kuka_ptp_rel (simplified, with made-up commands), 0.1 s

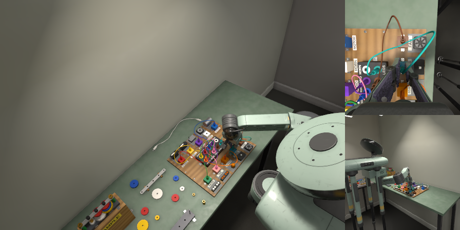R joints 100 105 -75 136 -80 98 -52, 505 -210 74, 0 -25 -97, -100 0 0, 11. Torso joints 583. Base. Camera 157 437 1129, 53 -42 -73, -72 -68 -14

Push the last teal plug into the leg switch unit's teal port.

PTP_REL {A1 -0.02, A2 -0.11, A3 -0.28, A4 0.20, A5 -0.25, A6 -0.14, A7 0.18}
GRIP(6.1)
